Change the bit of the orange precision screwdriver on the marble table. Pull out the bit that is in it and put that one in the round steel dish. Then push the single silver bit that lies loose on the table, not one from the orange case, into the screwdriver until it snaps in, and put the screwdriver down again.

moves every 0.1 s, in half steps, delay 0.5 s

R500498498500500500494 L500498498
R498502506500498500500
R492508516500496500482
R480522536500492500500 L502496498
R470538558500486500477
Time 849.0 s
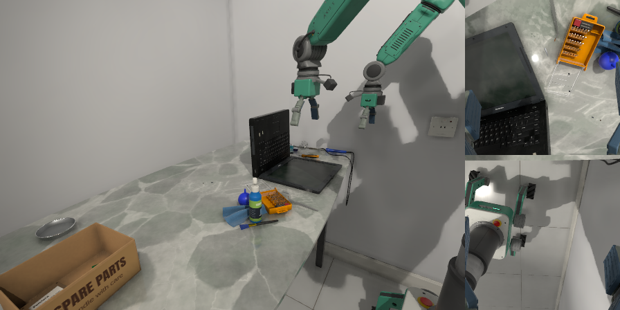C517 R641548481500600500571500570116e686429447 L559531430500600500429500430116e587434361

R459550576500482500500
R453556586500478500486
R451558590502478502500
R451558590502478502485
R453558588502478502500
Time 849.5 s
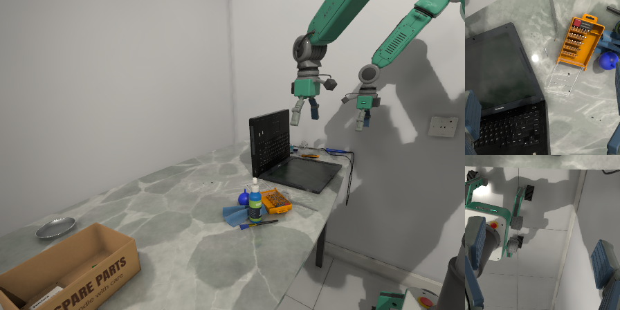C517 R638551486500600500568500573094e683431451 L559531429500600500429500430116e586434361

R451558590502478502484
R449558592502478502500
R449560592502476500488
R451556586502478500500
R455552580502480502495
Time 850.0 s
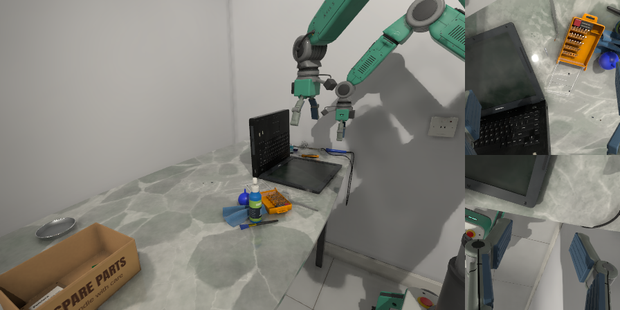C517 R626566509501600499553501585057e673448471 L559531430500600500429500430116e587434361

R463540564502484502500 L500498496
R476528544502488502500
R486512522
hold
R498494498
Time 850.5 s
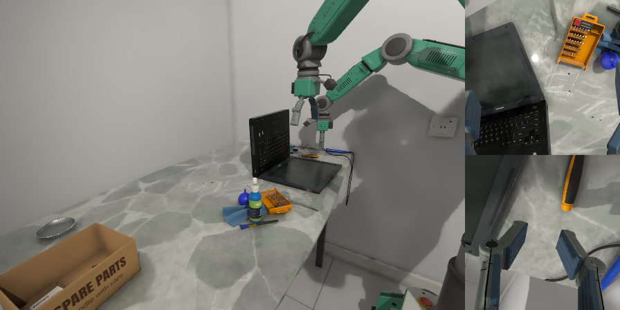C517 R613582532501600499536501593029e666474486 L559531430500600500429500430116e587434361

hold
hold
R496500498
R490506498
R482516498
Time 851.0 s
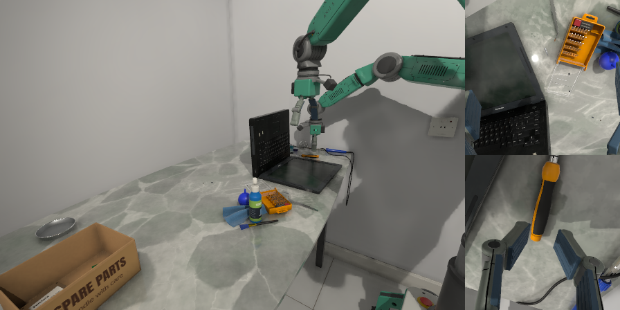C517 R609588541500600499529501596028e663490491 L559531430500600500429500430116e587434361

R474524500502500500500
R476532500
R482532500
R492526500
R496516498
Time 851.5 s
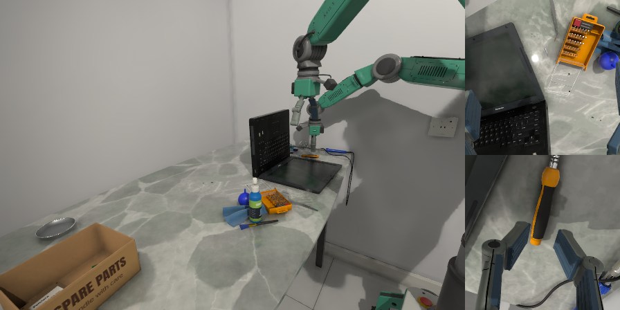C517 R607589541500600500529500596028e662491491 L559531430500600500429500430116e587434361

R500506498
hold
hold
R502494498500500500472
hold
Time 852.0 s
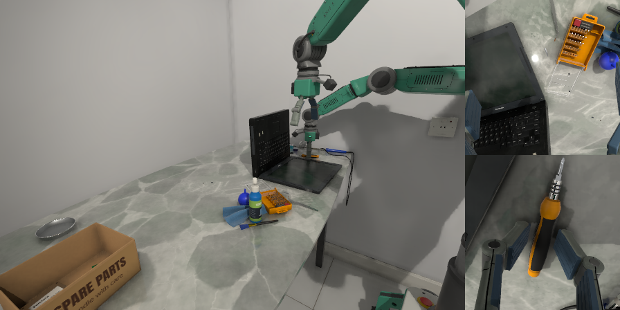C517 R603597542500600500529500596028e659503490 L559531430500600500429500430116e587434361

hold
hold
hold
hold
hold
hold
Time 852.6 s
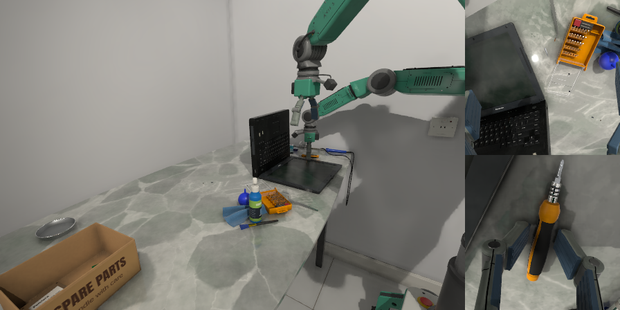C517 R602598542500600500529500596028e658505490 L559531430500600500429500430116e587434361

hold
hold
R502494494
R502492492
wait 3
R502486496
R502474496 L500498498500500500496
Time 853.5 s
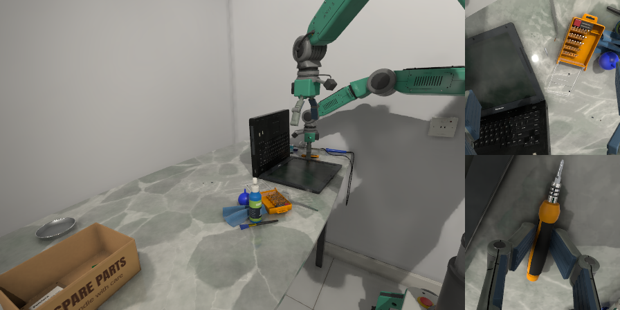C517 R602598542500600500529500596016e658504490 L559531430500600500429500430116e587434361

R502456494500498502500 L502498498502500498500
R502444486500496502500 L502502498504500496486
R498440466498492504500 L504508502508502486500
R496446444494486506500 L508518506512504476469
R493456418490480510500 L508528512518504464500
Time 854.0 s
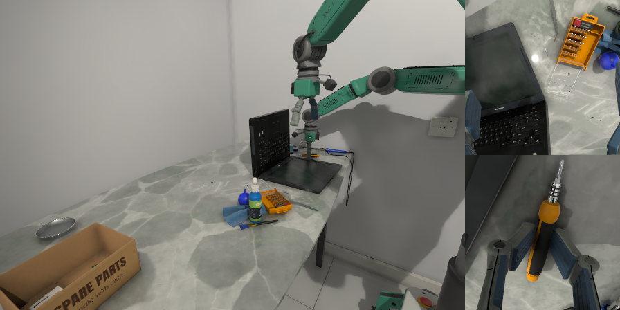C517 R602596541500600500529500596016e658503489 L559531430500600500429500430116e587434361

R491466400486474514500 L512536516524504458481
R491472392484472514500 L514540518526506452500
R493474392484472514500 L514540518526506450477
R493476390484472516500 L514538520526504450500
R491476388484470516500 L514536520528504452478
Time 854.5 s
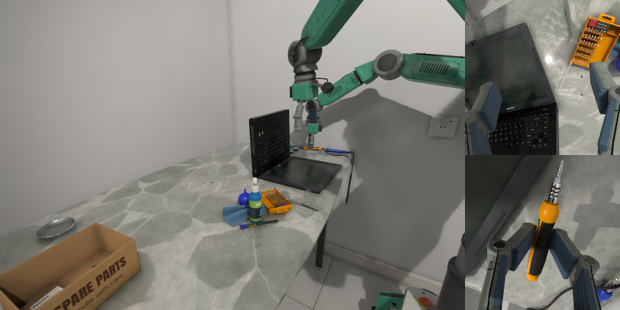C517 R602584534496600498522503598016e661488489 L561534431512599506428513431085e580436359

R493476390486470516500 L514536518528506452500
R493476392486472516500 L514538518528506450480
R493476392484472516500 L514536518526504452500
R493474390484470514500 L518534520522504458492
R493476388484470514500 L526528518516502470500
